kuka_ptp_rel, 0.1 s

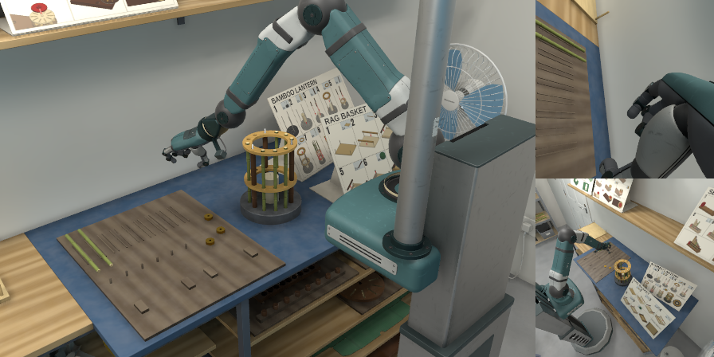R joints -21 35 110 -14 -30, 636 216 1072, 37 -19 -91, 70 70 14, 37, tips 15 10 115, 15 81 113, 6 44 74. Torso joints 778. Base. Camera -541 906 1764, 67 -56 -48, -65 -76 -2

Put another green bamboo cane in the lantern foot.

PTP_REL {A1 -1.73, A2 2.06, A3 -1.51, A4 -1.43, A5 -2.55}
GRIP(30.5)
SET_thumb({thumb_x 1.1, thumb_y 0.4, thumb_z -0.2})
SET_index({index_x 1.1, index_y -2.3, index_z -0.8})
